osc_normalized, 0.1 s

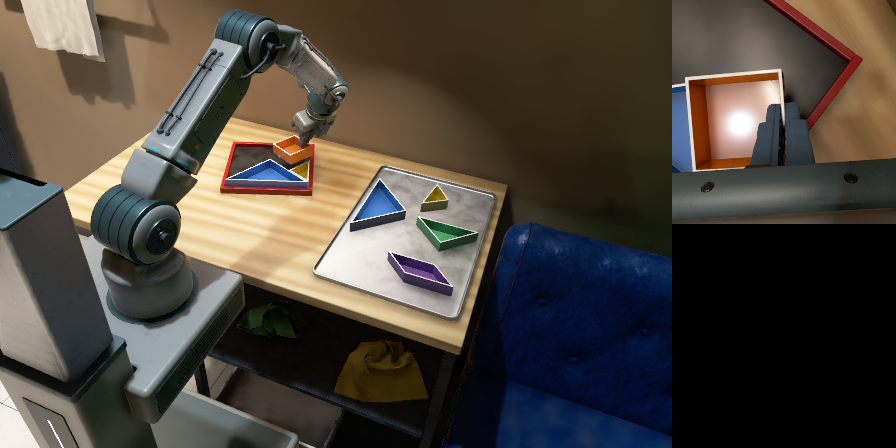R 703 -8 84, 19 41 -89, 90 -43 0, 3. Base. Camera -472 -555 834, 73 27 -63, 38 -92 4

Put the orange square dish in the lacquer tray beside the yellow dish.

[-0.001, 0.010, -0.011, -0.004, -0.002, 0.010, 1.00, 0.000, 0.000, 0.000]
